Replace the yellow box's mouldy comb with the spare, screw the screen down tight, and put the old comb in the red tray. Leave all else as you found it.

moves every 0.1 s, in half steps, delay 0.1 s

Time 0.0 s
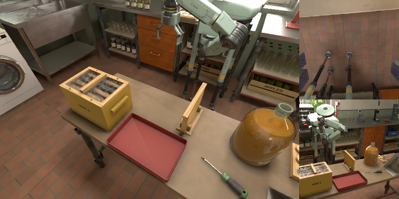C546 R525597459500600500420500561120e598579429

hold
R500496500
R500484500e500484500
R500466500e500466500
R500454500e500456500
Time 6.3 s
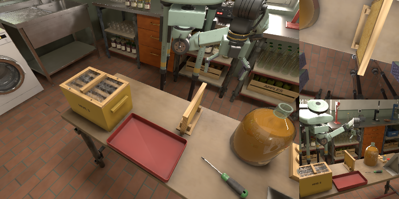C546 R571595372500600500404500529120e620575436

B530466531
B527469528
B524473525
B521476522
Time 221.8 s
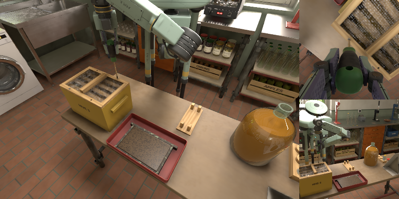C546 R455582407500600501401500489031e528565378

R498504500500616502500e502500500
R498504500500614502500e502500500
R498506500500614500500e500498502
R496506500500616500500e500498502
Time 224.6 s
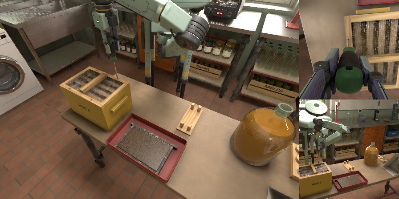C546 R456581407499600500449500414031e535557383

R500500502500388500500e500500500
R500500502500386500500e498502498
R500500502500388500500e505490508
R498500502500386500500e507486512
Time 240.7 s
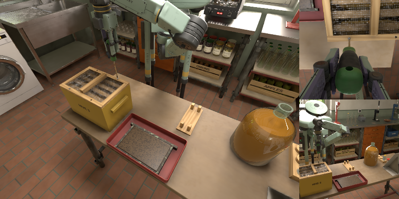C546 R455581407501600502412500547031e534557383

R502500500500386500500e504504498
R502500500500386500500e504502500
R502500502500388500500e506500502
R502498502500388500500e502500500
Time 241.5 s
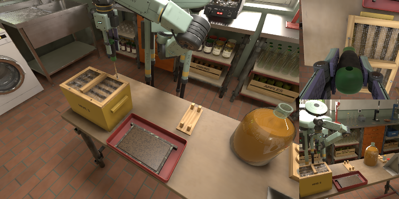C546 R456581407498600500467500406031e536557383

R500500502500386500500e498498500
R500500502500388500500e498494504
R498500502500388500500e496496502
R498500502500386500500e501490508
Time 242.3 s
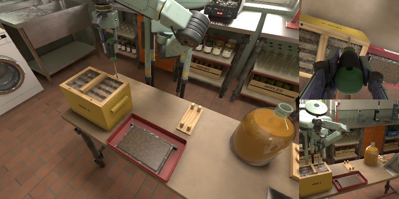C546 R455582408500600498599500484031e535555385

R500508500500436500500e491510491
R500512500500486500500e489522483
R500510500500544500500e476540470
R498506500500590500500
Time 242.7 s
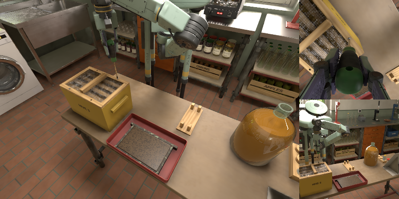C546 R455583408501600498595500531031e533557383

R498506498500610500500e472544472
R500506498502616500500e491526485
R502504498502616502500e503514492
R502504498500616502500e506510496
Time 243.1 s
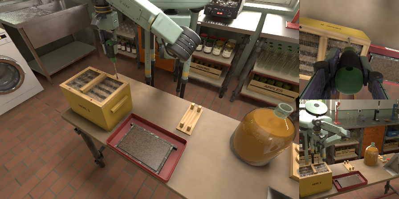C546 R455583407500600498591499458031e528565378

R500506498500614500500e506508496
R500506498500614500500e504506498
R500506498500616500500e504506498
R500506496500614502500e504506498
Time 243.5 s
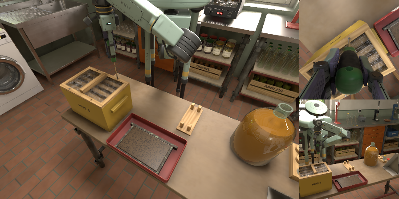C546 R455583407499600499527500404031e528566377

R500506496500616502500e504504498
R498506498500614500500e502502498
R498506498500616500500e500500500
R498506498500616500500e500500500
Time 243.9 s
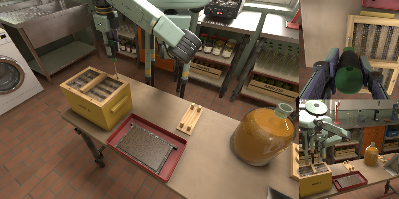C546 R455583407498600501454500411031e529567377

R498506498500614502500e502500500
R498506498500608502500e500500500
R496506498500570500500e500500500
R498506498500524500500
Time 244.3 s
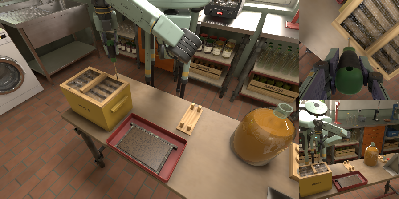C546 R455583407500600502401500485031e529566377

hold
hold
R498506500500522502500e502502500
R498506500500540502500e500502500
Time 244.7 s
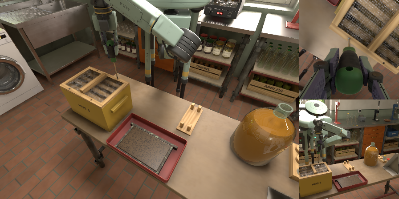C546 R455583407500600502400500494031e528566377

R498506500500546502500e500502498
R498506500500542502500e500502498
R498506500500528502500
hold
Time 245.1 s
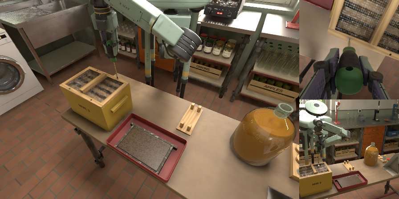C546 R455583407501600502403500522031e528565377

hold
R500504500500486502500
R502500500500472500500
R502500500500478500500
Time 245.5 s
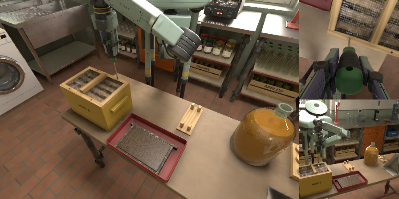C546 R455583407501600502402500522031e529565378

hold
hold
R500490500
R502482498
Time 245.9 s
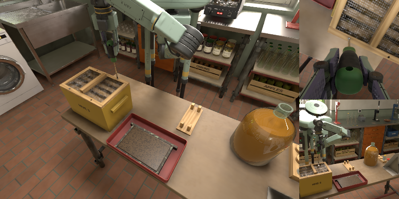C546 R455583407500600502401500512031e530564379

R509486491500498502500
R519496483500496502500
R538502467502492502500e546510499
R555502452504490502500e570512503
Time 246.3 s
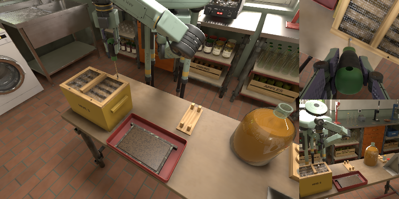C546 R457580405499600502401499511031e532564379

R568500441506488504500e587514510
R574500437506486504500e591514518
R578506433506486502500e590514524
R580510431506484502500e588518526
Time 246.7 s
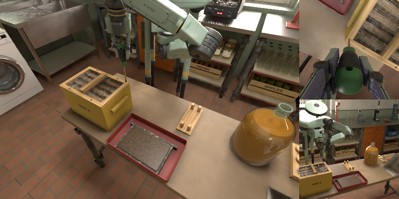C546 R471581393496600506400496501031e550567381

R578518433506484504500e580520527
R578522433506486504500e574522529
R580526431506486502500e566522530
R580528431506484502500e560522530
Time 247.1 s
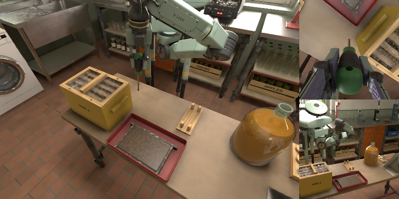C546 R489584378492599511401493490031e569571387

R578526433506484502500e550518529
R580526431506484502500e544514529
R580528431506484502500e538510528
R576528433506486502500e530508522
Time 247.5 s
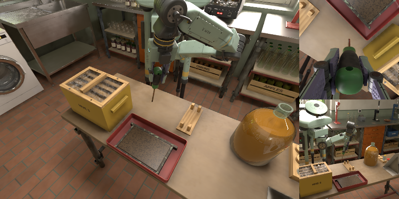C546 R507591362489598516403492477031e580576393

R578528431506484502500e521504519
R578528431508484501500e513500513
R578526431508486501500e505494508
R578526431506486500500e500494504
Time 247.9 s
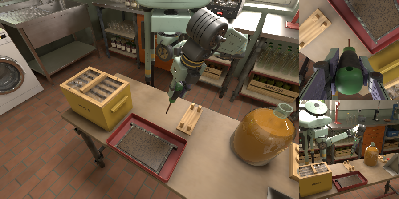C546 R524597347485597520406492466031e585577397

R576528433506484500500e494494498
R576528433506484500500e485490491
R574532431506486500500e475490482
R570538435506486500500e470494474
